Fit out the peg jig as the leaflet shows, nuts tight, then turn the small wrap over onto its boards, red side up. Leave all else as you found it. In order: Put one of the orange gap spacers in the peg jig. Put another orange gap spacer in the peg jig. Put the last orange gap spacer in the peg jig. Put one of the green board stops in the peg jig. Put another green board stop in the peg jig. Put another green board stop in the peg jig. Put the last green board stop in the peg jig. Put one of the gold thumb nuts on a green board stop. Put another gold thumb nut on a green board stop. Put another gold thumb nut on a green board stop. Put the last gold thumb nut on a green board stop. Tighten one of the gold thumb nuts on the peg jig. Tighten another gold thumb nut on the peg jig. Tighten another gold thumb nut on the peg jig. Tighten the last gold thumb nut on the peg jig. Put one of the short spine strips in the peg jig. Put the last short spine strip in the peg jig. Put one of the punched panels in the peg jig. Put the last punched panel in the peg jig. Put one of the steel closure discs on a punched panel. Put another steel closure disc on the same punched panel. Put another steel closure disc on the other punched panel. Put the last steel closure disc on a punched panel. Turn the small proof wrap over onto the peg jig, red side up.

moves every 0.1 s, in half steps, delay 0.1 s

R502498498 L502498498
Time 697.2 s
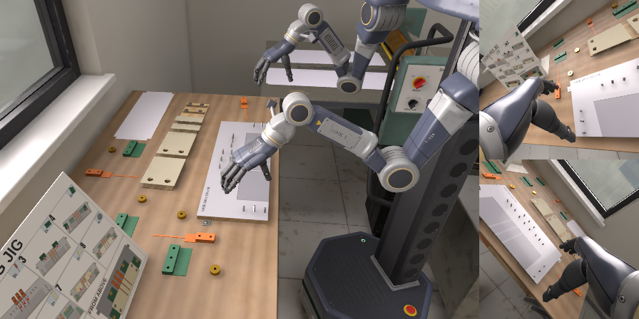C537 R532638544500600500403500475096t515488623i521606624m504606625r487607622l472604602e605645565 L506658433500600500597500524096t515512623i521394624m504394625r487393622l472396602e600644428

hold
Ri501500500r500489501l500498501
Ri502500500m501500500r500458494l502476507
Rm502500500r502436467l506446496
Rm502500500r503448447l507438468
Ri501500500r502476454l504461454
Rr501496475l502487462
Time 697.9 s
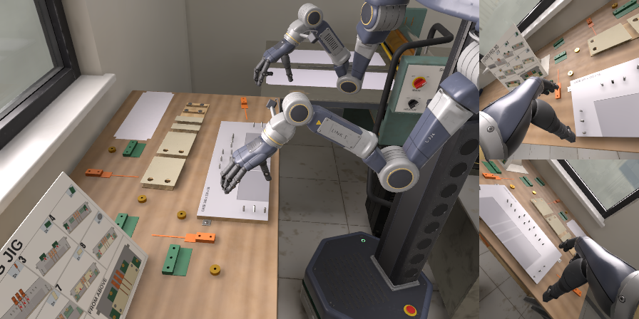C537 R532638544500600500403500476096t515488623i523606624m506606625r490540581l478542588e605645565 L506658433500600500597500524096t515512623i521394624m504394625r487393622l472396602e600644428

Rr500500493l500501484
Rt500501500i500499500m500499500r500500496l501500495
R499504508500508500500t500509501i500488501m500491500l501500497 L513496493500498500500
R494512524500520500500t500511501i500485501m500488500r500500499 L528492482500494500500
R487520541500534500500t500515501i500487500m500488500l500500499 L545484466500488500500
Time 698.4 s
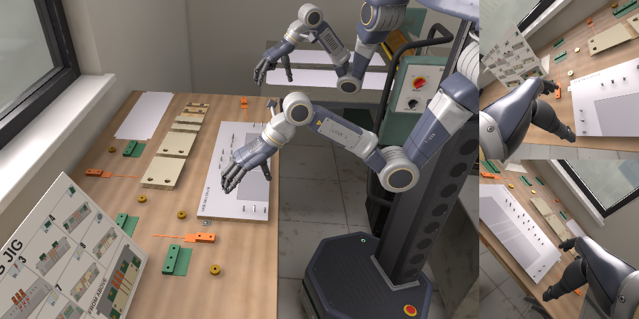C537 R531639545500600500402500478096t515490623i524602625m506604625r490540566l479539561e605645564 L507658432500600500597500525096t515512623i521394624m504394625r487393622l472396602e600645428

R477528556500548500500t500512500i500496500m500488500 L562476453500484500500
R472534568502556500500t500506500i500495500m500495500 L575474444500482500500
R472536574502562500500t500504500m500495500 L579474440500480500500
R470538576502564502500t500505500i500498500m500499500e497502494 L581472440500480500500
R470538576502564502500t500512500i500497500m500496500r500501498l500500498 L581472438500480500500
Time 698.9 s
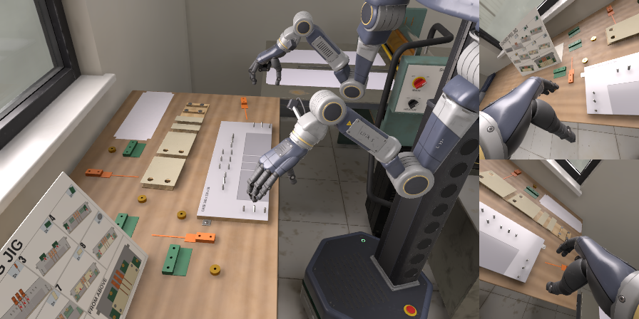C537 R525647562501600499403501524068t515506624i524587625m506589625r490540566l479539560e607648558 L524652419500600500592500539096t515512623i521394624m504394625r487393622l472396602e610649427

R470538578502564500500t500503500m500498500r500501500l501500500 L581472438500480498500
R468536576502564500500t500498500i500499500 L581472440500480498500
R468536576502564502500t500494500r500500501l500500501 L579472440500480498500
R470536578502564502500e462482529 L579472438500478498500
R470536576502564500500e453476534 L579472440500480500500
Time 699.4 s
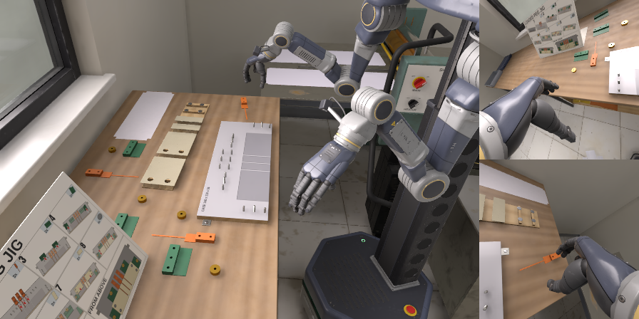C537 R515658583501600500435501576061t515509624i524585625m506586625r490541566l479539560e600646561 L546644403500600500583500556096t515512623i521394624m504394625r487393622l472396602e619651427

R470536574502564500500e445474530 L575474444500482500500
R473536566502558502500e446476522 L562480455500484498500
R477536554502550502500e451478514 L543486467500488498500
R485536537500534500500e465484507 L526490480
R494532520500514500500e486494501
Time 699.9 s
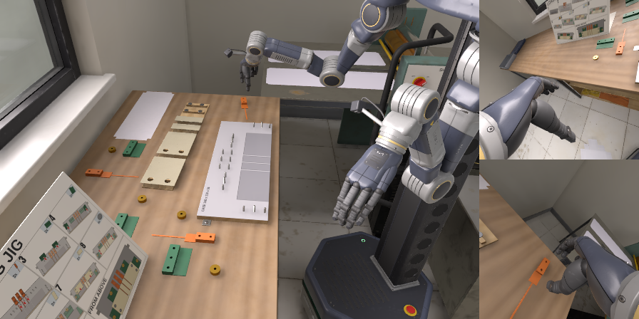C537 R507669603500600500486500599063t515508624i524586625m506586625r490541566l478539560e587640569 L564638390500600500572500569096t515512623i521394624m504394625r487393622l472396602e621651426

R499522508
R502508502
R502500500 L502500498
hold
L502500498
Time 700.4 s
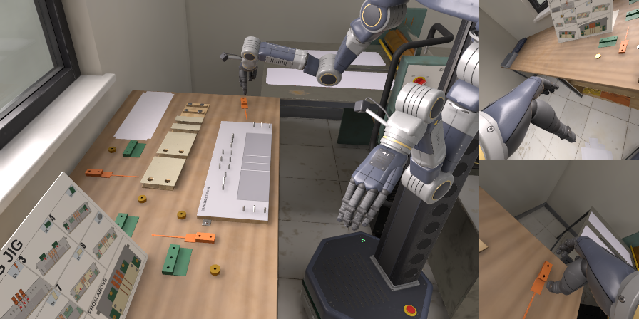C537 R506674606500600500492500600063t515508624i524586625m506586625r490541566l478539560e585639569 L565638389500600500572500569096t515512623i521394624m504394625r487393622l472396602e620651425

hold
R502498498
hold
hold
R504496496 L504500498
hold
L504498498
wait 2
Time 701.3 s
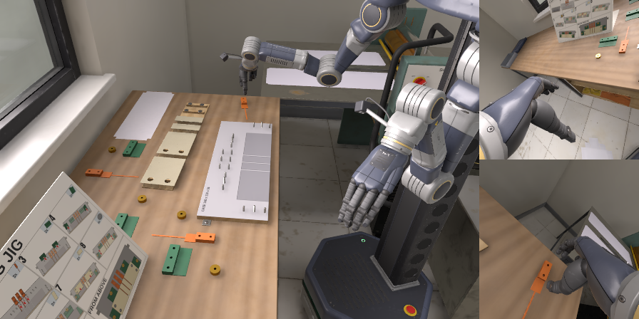C537 R506674605500600500492500600063t515508624i524586625m506586625r490541566l478539560e585639568 L565638389500600500572500569096t515512623i521394624m504394625r487393622l472396602e620651425

R502518500 L502500498
R502538500
R500546500502500502500
R500544500
R502538498
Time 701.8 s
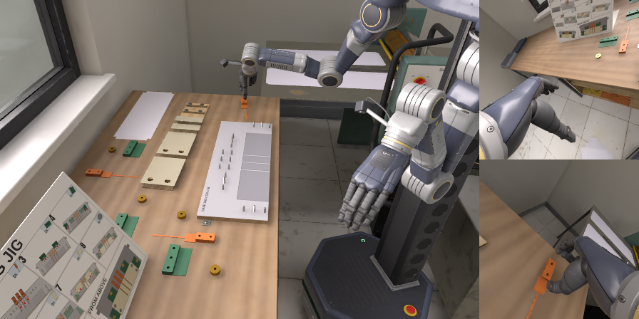C537 R506681606500600500492500600063t515508624i524586625m506586625r490541566l478539560e586640567 L565638389500600500572500569096t515512623i521394624m504394625r487393622l472396602e620651425

R502530498
R502516498
hold
hold
R502498500t500505500i500496500m500496500
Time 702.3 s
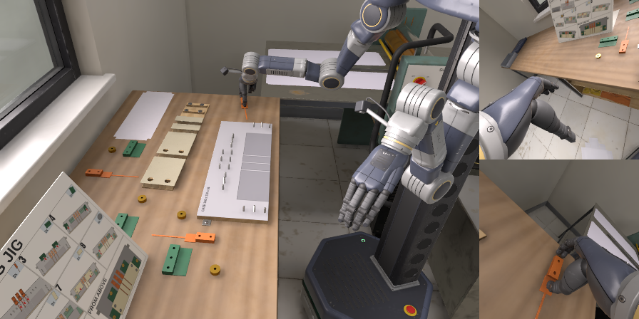C537 R506688605500600500492500600063t515508624i524586625m506586625r490541566l478539560e587641565 L565638389500600500572500569096t515512623i521394624m504394625r487393622l472396602e620651425

Ri500495500m500495500
Rt500505500i500495500m500495500
Rt500505500i500495500m500495500
Ri500495500m500495500
Rt500504500i500495500m500495500
Rt500504500i500499500m500495500
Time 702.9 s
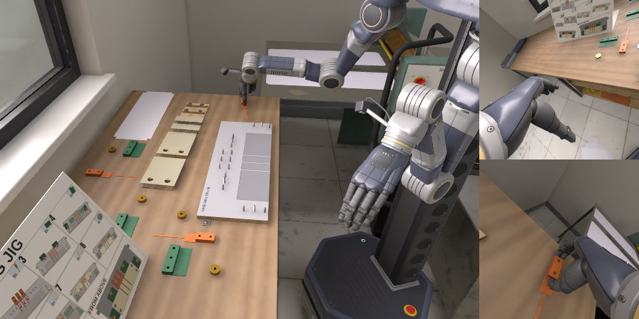C537 R506688606500600500492500600050t515514624i524579625m506579625r490541566l478539560e587641565 L565638389500600500572500569096t515512623i521394624m504394625r487393622l472396602e620651425

Rt500499500m500499500
Rt500508499i500496499m500497499r500500499l501500499
Rt501517498i499492499m500493498r500500497l501500497
R502496498t501523496i499489498m500490497
R502478498r500500497
R502454498t502522496i499488498m500488497r500500497l501501497e497492514
R501428490
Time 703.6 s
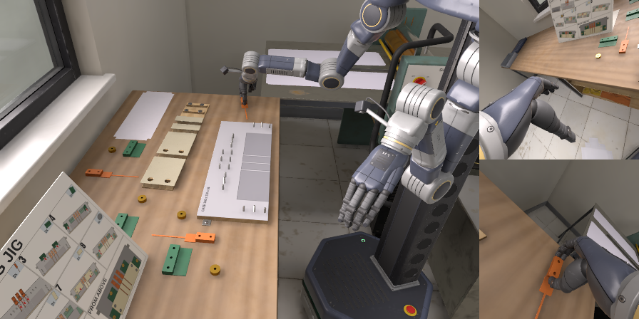C537 R506686605500600500492500600045t515516624i523576625m506576625r490540563l479539557e587641565 L565638389500600500572500569096t515512623i521394624m504394625r487393622l472396602e620651425

R498414474500496500500r500500497
R493434441500478500500r500500497l500500498
R489464411500460498500
R489486395500456498500r500501497l500500498e513514483
R485494392500456500500e511512483
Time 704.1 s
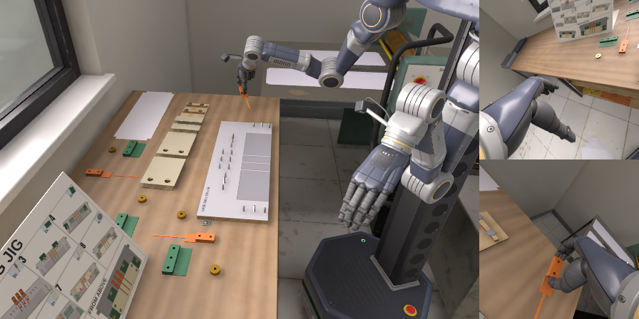C537 R504669590500600501472499596045t515516625i523576625m506576625r490540559l479540553e588642565 L565638389500600500572500569096t515512623i521394624m504394625r487393622l472396602e620651425

R485498392498458500500e508510481
R487500393498458500500t501523495r499501499l500501499e503508482
R487500393500458500500e499508486
R487498393500458500500e493504487
R485498394498458500500r500501499l500501499e489500491
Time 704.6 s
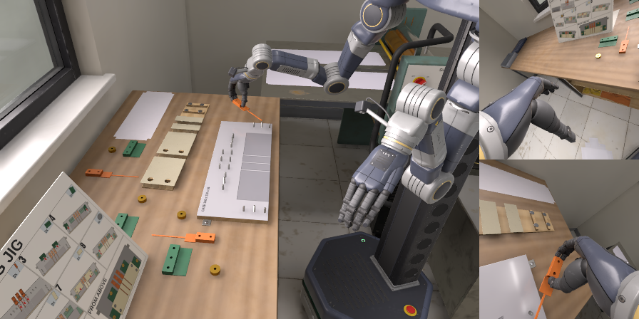C537 R500669563500600501439499579045t515516624i523576625m506576625r490542557l479541552e589644561 L565638389500600500572500569096t515512623i521394624m504394625r487393622l472396602e620651425

R487500395498458500500e485498493
R487498395500458502500e478496494
R487498393498458502500
R485498392498458500500
R487498395500458500500
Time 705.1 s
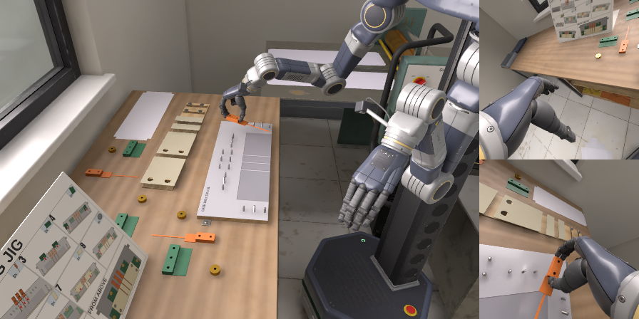C537 R495669533500600500412500548044t515516624i523576625m506576625r490543556l478542551e584643558 L565638388500600500572500569096t515512623i521394624m504394625r487393622l472396602e620651425

R486500397500454500500e460484495
R488504403498456500500e460482497
R492510429498470502500
R495518457498486502500
R498520480
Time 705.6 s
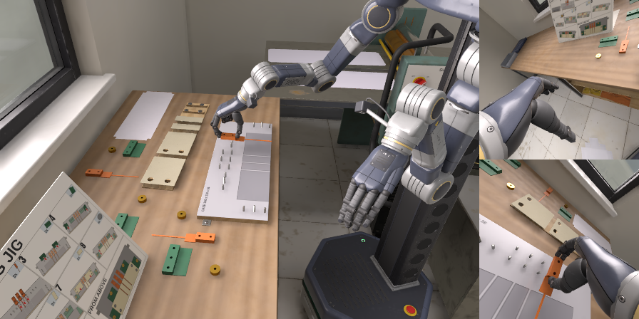C537 R491671506500600500401500512044t515516624i523576625m506576625r490543556l478542551e573640556 L565638388500600500572500569096t515512623i521394624m504394625r487393622l472396602e620651425

R500516496
R502512500
R502510502
R502506502
hold
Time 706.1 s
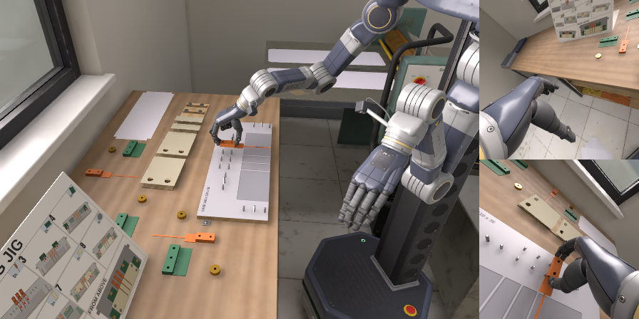C537 R491675504500600500400500510044t515516624i523576625m506576625r490543556l478542551e574640555 L565638388500600500572500569096t515512623i521394624m504394625r487393622l472396602e620651425

hold
hold
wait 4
R500508500502496500500
R500518500502494500500
R500520500
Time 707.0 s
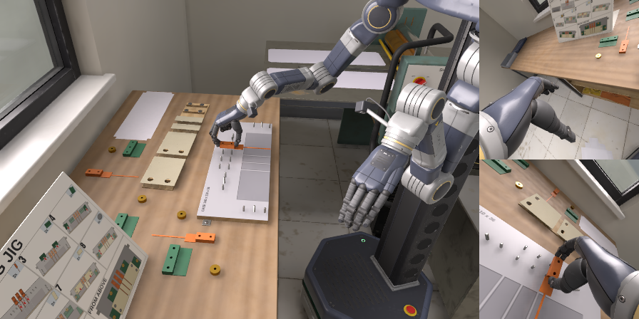C537 R491677504500600500400500508044t515516624i523576625m506576625r490543556l478542551e574641555 L565638388500600500572500569096t515512623i521394624m504394625r487393622l472396602e620651425

R502518500500498500500
R502516500
R502518500
R502516500
R502514500
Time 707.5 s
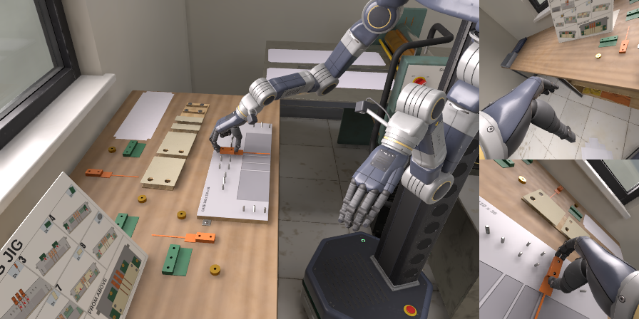C537 R491683504500600501400500507044t515516624i523576625m506576625r490543556l478542551e576642554 L565638388500600500572500569096t515512623i521394624m504394625r487393622l472396602e620651425

R502508500
R502502500
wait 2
Rt501511499i500494500m500494499
Rt500501500i500499500m500499500
Rt500498500i500501500m500501500
Rt500497500i500503500m500503500
Rt500497500i500504500m500504500
Rt500495500i500506500m500507500r500499502l500499501
Rt500495500m500505500r500497503l501497503
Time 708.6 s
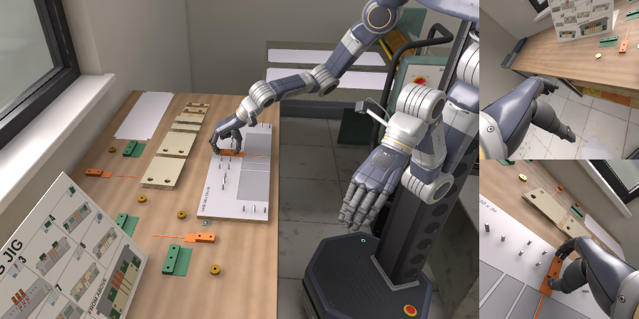C537 R490684504500600500400500507051t515513625i524579625m506579626r490543556l478542551e576642554 L565638388500600500572500569096t515512623i521394624m504394625r487393622l472396602e620651425

Rt500495500r500498506l501498505
Rr500499504
Rr500500503l500500503
R502490502r500500502l500501503
R502476502r500500502
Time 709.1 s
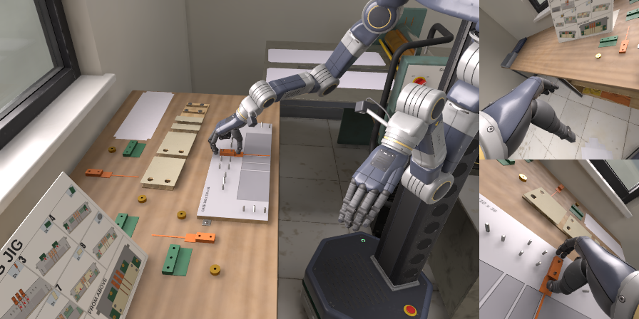C537 R491684504500600500400500507060t515508625i524583625m506584626r490540562l479539556e576642554 L565638388500600500572500569096t515512623i521394624m504394625r487393622l472396602e620651425

R502458500t500502500r500500502l500500502e483488509
R502444498r500500502e477484510
R500442500r500500502l500500501e477484508
R502456500r500500502l501500501
R502472500
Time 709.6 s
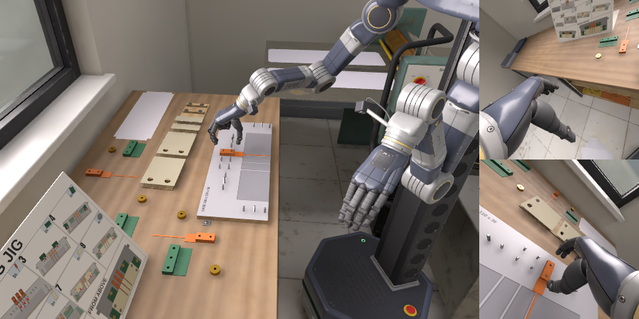C537 R491673504500600500400500507059t515509625i524583625m506584626r490540565l478539559e573639556 L565638388500600500572500569096t515512623i521394624m504394625r487393622l472396602e620651425

hold
hold
hold
R502494500 L502494500
R502480500e498480500 L502480500e500482500
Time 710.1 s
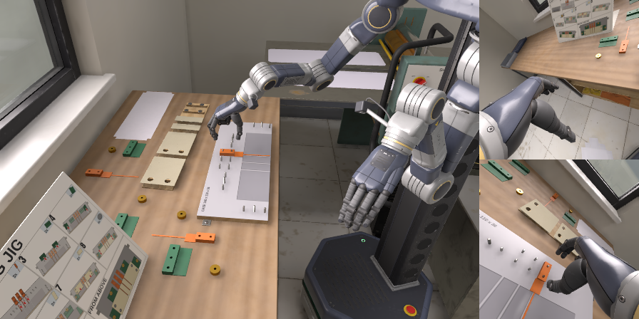C537 R491669504500600500400500507059t515509625i524583625m506584626r490540566l479539559e571639556 L565638388500600500572500569096t515512623i521394624m504394625r487393622l472396602e620651425

R502464500e498462500 L502466500e504464502
R502458502e500456500 L502458500e504458502
R502462502e500460500 L504462500e504462500
R502474500e498472500 L502474500e502474500
L502490500
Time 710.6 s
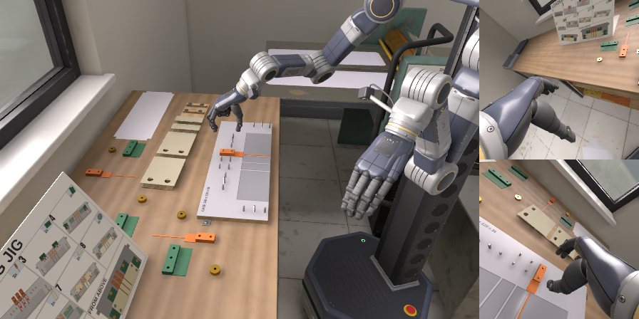C537 R490660504500600500400500507059t515509625i524583625m506584626r490540566l479539559e571629556 L565628388500600500572500569096t515512623i521394624m504394625r487393622l472396602e621641425

R502498500
hold
R502496500
hold
B501500502
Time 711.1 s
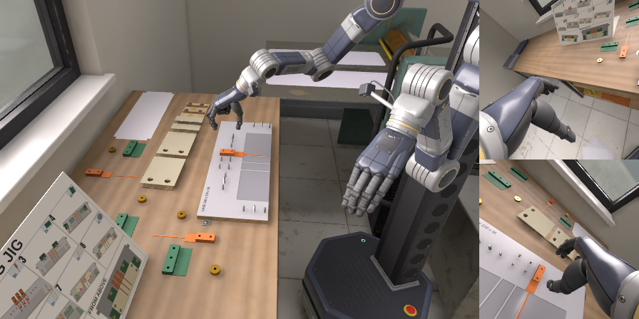C537 R491660504500600500400500507059t515509625i524583625m506584626r490540566l479539559e571629556 L565628388500600500572500569096t515512623i521394624m504394625r487393622l472396602e620641425

B508500511
B518499525
B529499540
B537500553
B544500562
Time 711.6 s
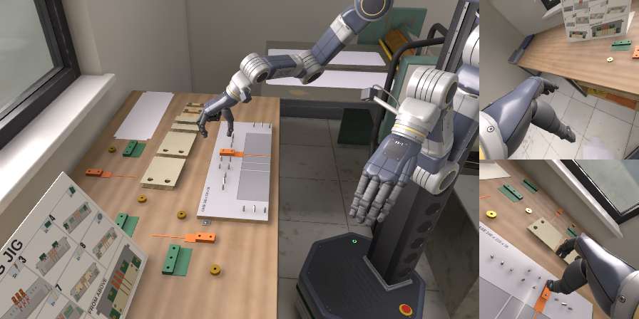C537 R481659488499600500400499497059t515509625i524583625m506584626r490540566l479539559e559628549 L566628380500600500565500576096t515512623i521394624m504394625r487393622l472396602e618641422

B547500567
B548500568
B545500565
B540500558
B533500548
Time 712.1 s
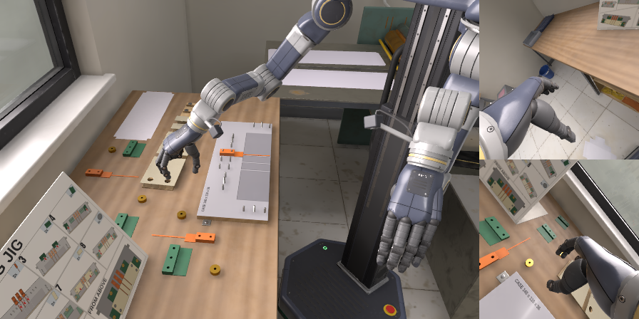C537 R460660439500600500404500472059t515509625i524583625m506584626r490540566l479539559e522628519 L570628356500600500544500590096t515512623i521394624m504394625r487393622l472396602e610641411

B525500534
B514500519
hold
hold
hold
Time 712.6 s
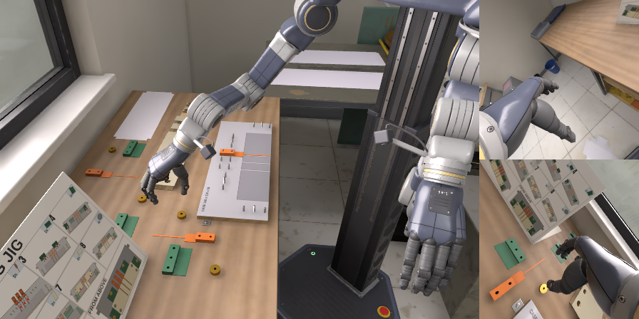C537 R457660421500600501407500464059t515509625i524583625m506584626r490540566l479539559e508629503 L573628348500600500536500593096t515512623i521394624m504394625r487393622l472396602e608641405

hold
hold
hold
hold
hold
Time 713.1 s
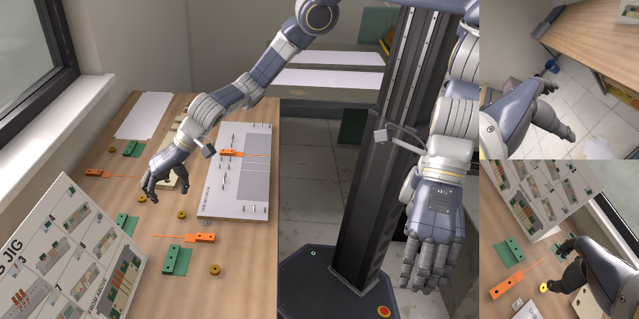C537 R457660421500600500407500464059t515509625i524583625m506584626r490540566l479539559e508628503 L573628348500600500536500593096t515512623i521394624m504394625r487393622l472396602e608641405

hold
hold
R519506493500510500500t500498500i500502500m500502500
R538516483500522500500
R560524473500532500500i500502500
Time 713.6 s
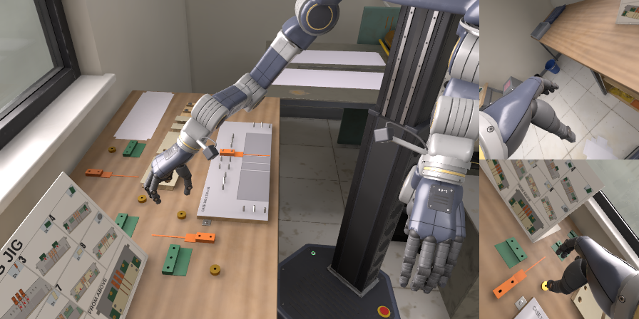C537 R459661420500600500405500469061t515509625i524584625m506584626r490540566l479539559e508629502 L573628348500600500536500593096t515512623i521394624m504394625r487393622l472396602e608641405

R577532468500542500500
R579538468500548500500
R571540472500544500500
R548538482500526500500e507500464
R523534492e503500486
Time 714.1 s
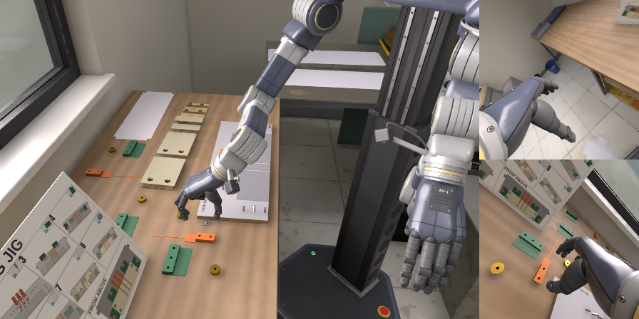C537 R478671412500600500400500507063t515508625i524585625m506585626r490540566l479539559e514632489 L574628348500600500536500593096t515512623i521394624m504394625r487393622l472396602e608641405

R508520499
R504506502500500500500
hold
hold
R498518502
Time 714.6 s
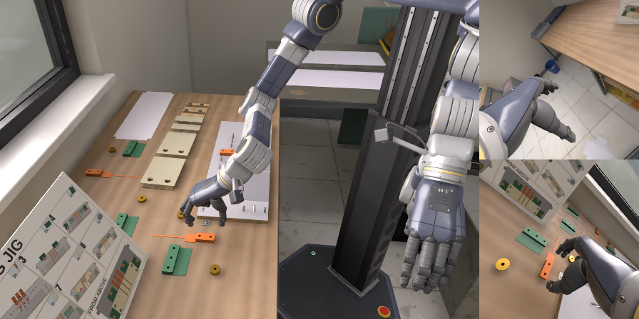C537 R480674411500600500400500509063t515508625i524585625m506585626r490540566l479539559e515633487 L573628348500600500536500593096t515512623i521394624m504394625r487393622l472396602e608641405

R494538502
R496544502498502500500
R498542502
R498538504
R500530502500500500500
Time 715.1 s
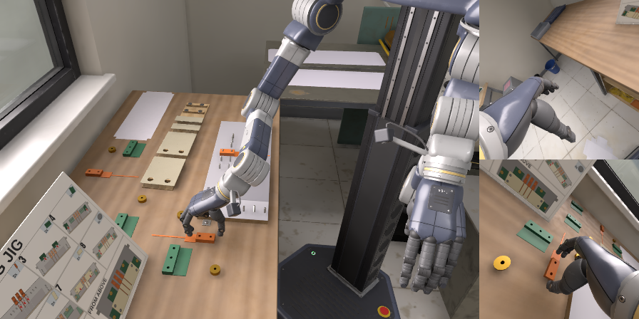C537 R479685411500600500400500509063t515508625i524585625m506585626r490540566l479539559e517634487 L573628348500600500536500593096t515512623i521394624m504394625r487393622l472396602e608641405

R502516502
hold
hold
Rt500504500i500496500m500496500
Ri500495500m500495500
Rt500505500i500495500m500495500
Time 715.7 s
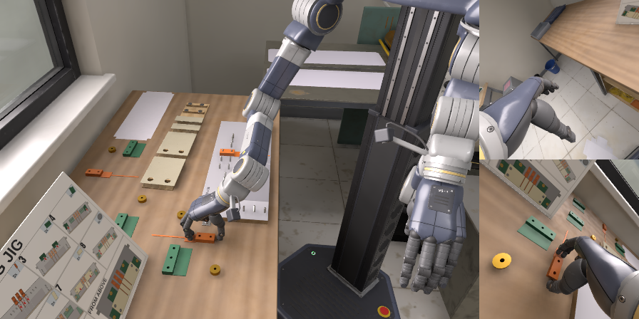C537 R479688411500600500400500510060t515509625i524584625m506584626r490540566l479539559e518634487 L573628348500600500536500593096t515512623i521394624m504394625r487393622l472396602e608641405

Rt500504500i500495500m500495500
Rt500504500i500495500m500495500
Rt500504500i500495500m500495500
Rt500504500i500495500m500495500
Rt499500500i500499500m500499500
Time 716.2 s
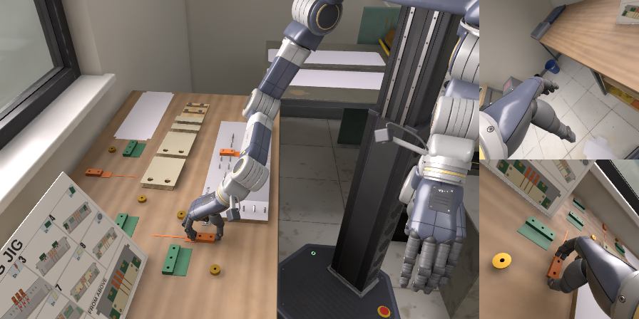C537 R479688411500600500400500510048t515514625i524576625m506576626r490540566l479539559e518634487 L573628348500600500536500593096t515512623i521394624m504394625r487393622l472396602e608641405

Rt500509499i500497500m500496499r500500499l500500499
Rt501518497i499493499m500493498r500500497l500500497
R502496500t502523496i499490498m500490497
R502478500r500500497
R502454504t502523496i499487498m499487497r500500497l501501498e486494501
R501430512i499488498l501501498
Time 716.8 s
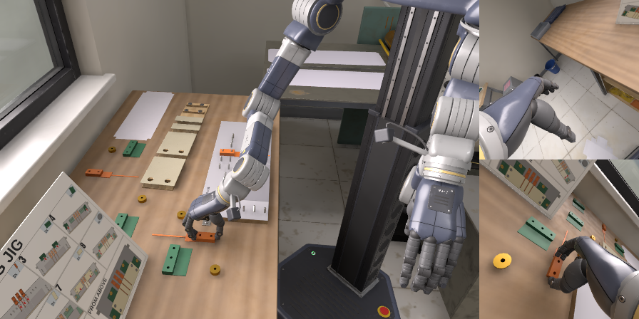C537 R479686411500600500400500509045t515516624i524575625m507576625r490540563l479540557e517634487 L573628348500600500536500593096t515512623i521394624m504394625r487393622l472396602e608641405

R502418522500496500500r500500497l501501498
R506438531500472500500r500500497l500500498
R507468535500444500500e528516571
R507486543500434500500t501524495r500501497l500500498e546518580
R508494547500436500500e573522570
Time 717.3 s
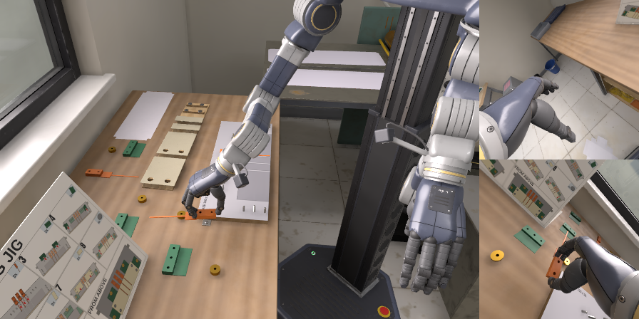C537 R480670417500600500401500488045t516515625i524575625m506575626r490540559l479540553e519636498 L573628348500600500536500593096t515512623i521394624m504394625r487393622l472396602e608641405

R508498545500440500500e582522551
R507498543500444500500r499501499l500501499e569512540
R504496545500444500500e530496553
R506498551500438500500e487476579
R507502557500434500500r500502499e462458597
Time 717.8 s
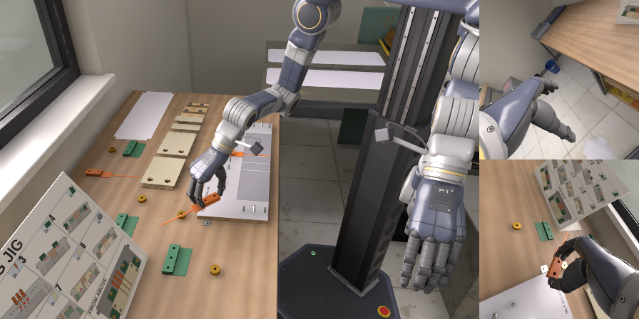C537 R482669429500600500424500435044t515515624i524575625m506575626r490541557l478541552e536639514 L574628348500600500536500593096t515512623i521394624m504394625r487393622l472396602e608641405

R507502561500434500500
R507500561502434500500
R509500557502432498500
R510500555502432498500
R506498555500434500500
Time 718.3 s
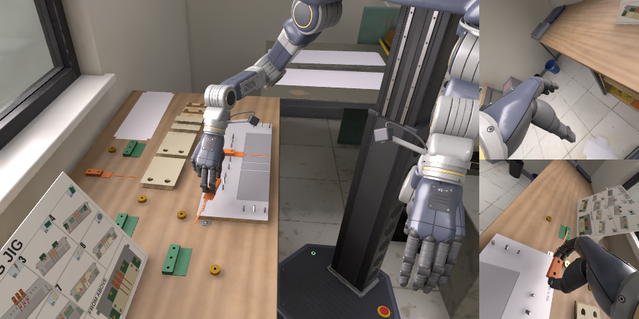C537 R484669444500600500478500402044t515515624i524575625m506575626r490543556l478542551e524624538 L573628349500600500536500593096t515512623i521394624m504394625r487393622l472396602e608641405

R506498555500432500500
R507498557500432498500
R508498555500432498500
R508498555500432500500
R508498555502432500500
